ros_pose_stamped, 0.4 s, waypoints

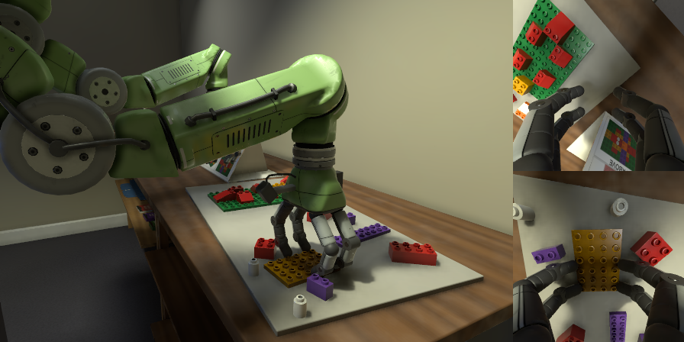R 429 -191 767, 1 0 -100, -15 99 0, 53, tips 18 -35 136, 18 34 136, -18 34 137, -18 -33 134. L 429 288 840, 1 -8 -100, -68 73 -7, 42, tips 18 29 147, 18 -29 147, -18 -29 147, -18 29 147. Base. Camera 174 -596 1018, 37 90 -23, 93 -38 0
right_pose: {position: {x: 0.4292, y: -0.1911, z: 0.7672}, orientation: {x: -0.073, y: 0.997, z: -0.001, w: 0.006}}
right_gripper: {position: 0.0527}
right_thumb: {thumb_x: 0.0184, thumb_y: -0.0349, thumb_z: 0.1362}
right_index: {index_x: 0.0184, index_y: 0.0338, index_z: 0.1364}
right_middle: {middle_x: -0.0184, middle_y: 0.0337, middle_z: 0.1366}
right_ring: {ring_x: -0.0184, ring_y: -0.0325, ring_z: 0.1343}
left_pose: {position: {x: 0.4292, y: 0.2878, z: 0.8403}, orientation: {x: 0.365, y: -0.930, z: 0.040, w: 0.013}}
left_gripper: {position: 0.0419}
left_thumb: {thumb_x: 0.0183, thumb_y: 0.0288, thumb_z: 0.1471}
left_index: {index_x: 0.0184, index_y: -0.0291, index_z: 0.1468}
left_middle: {middle_x: -0.0184, middle_y: -0.0290, middle_z: 0.1468}
left_ring: {ring_x: -0.0184, ring_y: 0.0293, ring_z: 0.1468}
base: {forward: 0.0000, left: 0.0000, turn_left: 0.000}

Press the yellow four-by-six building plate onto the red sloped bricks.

right_pose: {position: {x: 0.4290, y: -0.1884, z: 0.7796}, orientation: {x: -0.074, y: 0.997, z: 0.000, w: 0.003}}
right_gripper: {position: 0.0369}
right_thumb: {thumb_x: 0.0184, thumb_y: -0.0312, thumb_z: 0.1359}
right_index: {index_x: 0.0184, index_y: 0.0287, index_z: 0.1357}
right_middle: {middle_x: -0.0184, middle_y: 0.0295, middle_z: 0.1360}
right_ring: {ring_x: -0.0184, ring_y: -0.0278, ring_z: 0.1338}
left_pose: {position: {x: 0.4270, y: 0.3291, z: 0.8252}, orientation: {x: 0.273, y: -0.962, z: 0.001, w: -0.001}}
left_thumb: {thumb_x: 0.0183, thumb_y: 0.0282, thumb_z: 0.1471}
left_index: {index_x: 0.0184, index_y: -0.0292, index_z: 0.1467}
left_middle: {middle_x: -0.0184, middle_y: -0.0293, middle_z: 0.1469}
left_ring: {ring_x: -0.0184, ring_y: 0.0286, ring_z: 0.1472}
base: {forward: 0.0001, left: 0.0001, turn_left: 0.000}
